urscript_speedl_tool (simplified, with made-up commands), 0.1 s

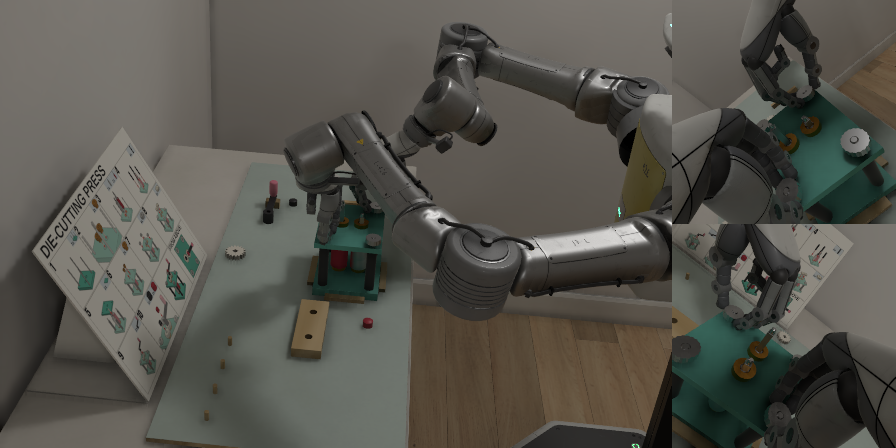R 122 820 1452, 0 100 -1, -100 0 4, 21, tips 16 32 134, 26 69 136, 6 69 135, -11 44 67. L 25 820 1341, -1 100 -1, -15 -1 -99, 21, tips 16 -33 134, 26 -70 135, 7 -71 135, -11 -44 67. Base. Camera 958, 3 51 86, 100 -5 0

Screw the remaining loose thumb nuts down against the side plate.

right: speedl(in_tool([-0.002, 0.010, 0.002, 0.00, 0.02, -1.39]), a=5)
right: rq_move(203)
right: set_thumb([0.000, 0.000, 0.000])
right: set_index([0.000, 0.000, 0.000])
right: set_middle([0.000, 0.000, 0.000])
right: set_ring([0.000, 0.000, 0.000])
left: speedl(in_tool([-0.006, -0.001, 0.007, -0.01, -0.02, -1.41]), a=5)
left: rq_move(201)
left: set_thumb([0.000, 0.000, 0.000])
left: set_index([0.000, 0.000, 0.000])
left: set_middle([0.000, 0.000, 0.000])
left: set_ring([0.000, 0.000, 0.000])
set_base([0.000, 0.000, 0.00])
